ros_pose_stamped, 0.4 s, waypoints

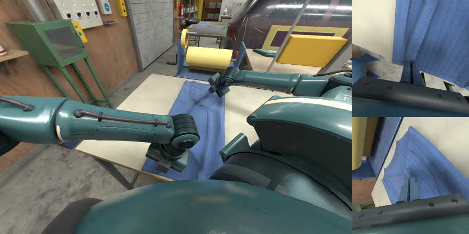R 440 -588 868, 57 -35 -74, -81 -10 -58, 4. L 254 -106 849, 21 26 -94, -78 -53 -33, 3. Base. Head -38 45. Camera 94 -50 1248, 56 -43 -71, -61 -79 0
right_pose: {position: {x: 0.4395, y: -0.5879, z: 0.8684}, orientation: {x: -0.655, y: 0.664, z: -0.350, w: 0.087}}
right_gripper: {position: 0.0035}
left_pose: {position: {x: 0.2540, y: -0.1058, z: 0.8489}, orientation: {x: -0.875, y: 0.453, z: -0.035, w: 0.168}}
left_gripper: {position: 0.0034}
base: {forward: 0.0000, left: 0.0000, turn_left: 0.000}
head: {pan: -0.662, tilt: 0.784}

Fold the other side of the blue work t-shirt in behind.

right_pose: {position: {x: 0.4318, y: -0.5946, z: 0.8584}, orientation: {x: -0.628, y: 0.683, z: -0.361, w: 0.097}}
right_gripper: {position: 0.0054}
left_pose: {position: {x: 0.2499, y: -0.1077, z: 0.8469}, orientation: {x: -0.873, y: 0.452, z: -0.039, w: 0.178}}
left_gripper: {position: 0.0049}
base: {forward: -0.0004, left: -0.0005, turn_left: -0.001}
head: {pan: -0.651, tilt: 0.782}
